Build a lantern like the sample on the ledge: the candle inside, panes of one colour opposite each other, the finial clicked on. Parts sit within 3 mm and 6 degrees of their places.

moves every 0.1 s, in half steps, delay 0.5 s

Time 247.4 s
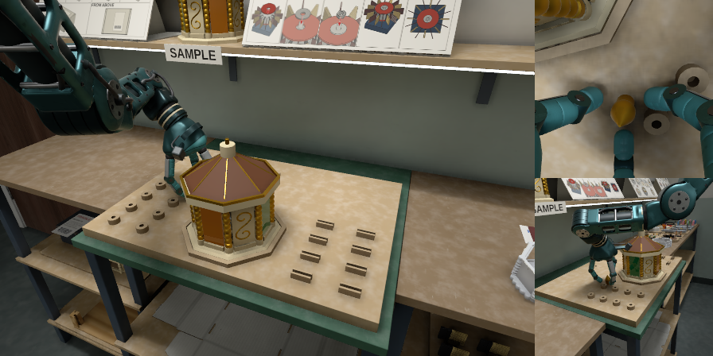C529 R458599417513599496409514539040t500472653i524514653m476514652e438532361

Rt500505500i495497500m504498500
Rt500506500i495497500m504498500
Rt500500499i499500499m502499500
Rt500513493i484491490m515491491
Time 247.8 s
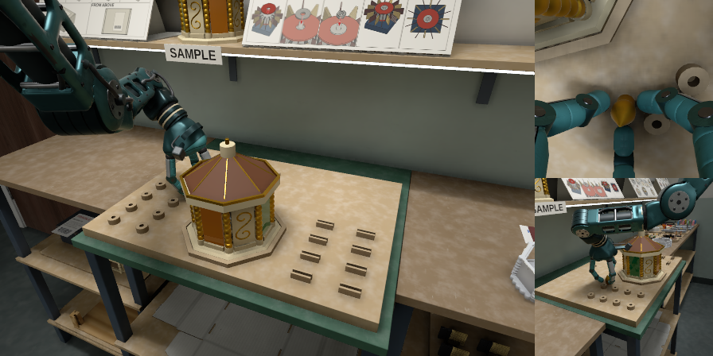C529 R458599417513599496409514539027t500478653i518511653m480511652e438532361

Rt500524485i470483477m528484479
R500498502t500526485i469482476m530483477
R500486500t500522487i472484479m527485481
R502468500500498500500t500522488i472484480
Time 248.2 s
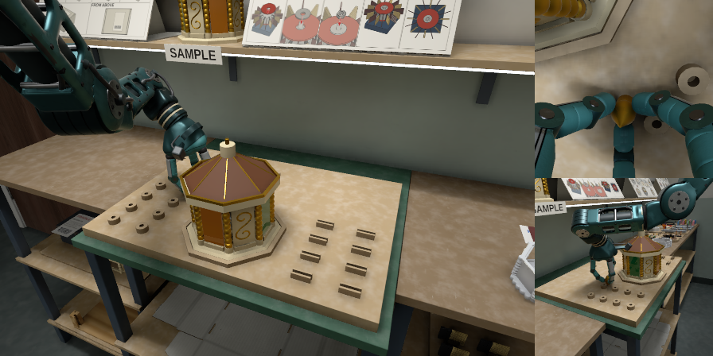C529 R458598417513599496409514539019t500483653i515508654m484509653e438532361

R507446495500492500500
R514428488500482500500
R525412476500474500500t500523487i471483478m528484480
R533402465500468500500t500526484i468481474m532482475
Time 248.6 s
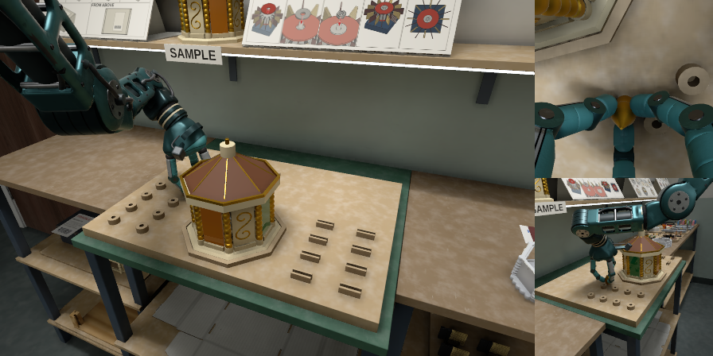C529 R458598417513599496409514539015t500485652i513507652m485508652e438532361

R539400454500464498500t500529481i465480469m534480471
R540406446500462498500t500530480i463479467m536479469
R543412439498460500500i464479468
R546418433498460500500
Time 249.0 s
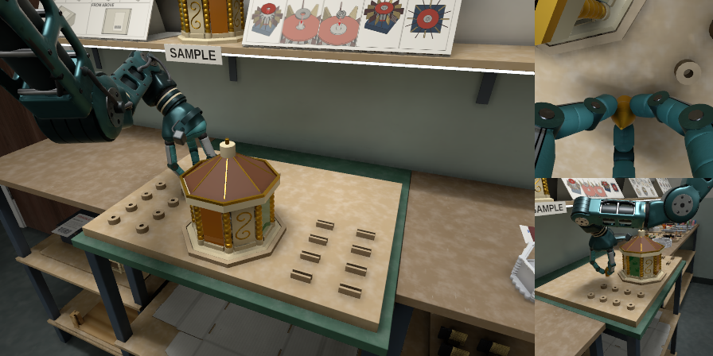C529 R460588416513599497407514533015t500485652i513507652m485508652e438534358

R548424427498460498500
R548428425498460498500
R545438431498464500500
R537456442498468500500
